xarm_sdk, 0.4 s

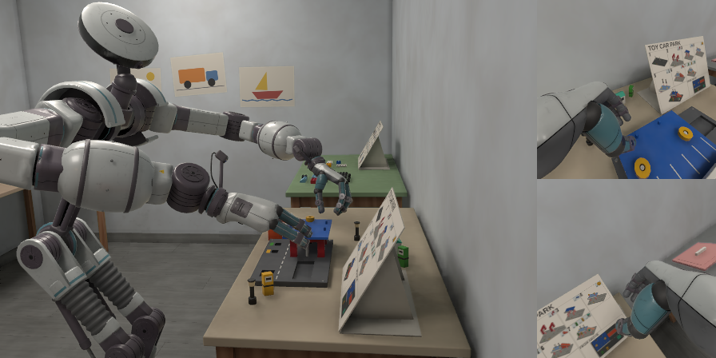R 705 -465 252, 57 58 -59, 71 -70 0, 49, tips 21 23 153, 30 93 154, 6 93 154. L 751 165 141, -10 -48 -87, -97 25 -3, 33, tips 22 -31 153, 30 -85 155, 6 -85 154. Base. Camera 849 -1588 601, -17 97 -20, 99 16 -4
right.set_servo_cartesian([705.5, -464.8, 252.4, 179.8, -54.0, 45.5])
right.set_gripper_position(351)
right.move_thumb(21.3, 23.2, 153.3)
right.move_index(30.1, 92.7, 154.5)
right.move_middle(6.0, 92.9, 154.5)
left.set_servo_cartesian([751.4, 165.4, 141.0, -178.2, -29.1, -105.3])
left.set_gripper_position(238)
left.move_thumb(21.5, -30.9, 152.8)
left.move_index(30.0, -84.8, 154.6)
left.move_middle(6.0, -84.6, 154.3)
base.move(0.0, 0.0, 0.0)

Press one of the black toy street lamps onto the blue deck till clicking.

right.set_servo_cartesian([705.5, -464.8, 252.5, 179.8, -54.0, 45.5])
right.set_gripper_position(353)
right.move_thumb(21.4, 23.1, 153.2)
right.move_index(30.1, 92.8, 154.4)
right.move_middle(6.0, 93.0, 154.1)
left.set_servo_cartesian([765.4, 192.0, 133.9, -178.2, -36.5, -89.0])
left.set_gripper_position(239)
left.move_thumb(21.7, -30.8, 152.9)
left.move_middle(6.0, -84.6, 154.4)
base.move(0.0, 0.1, 0.0)
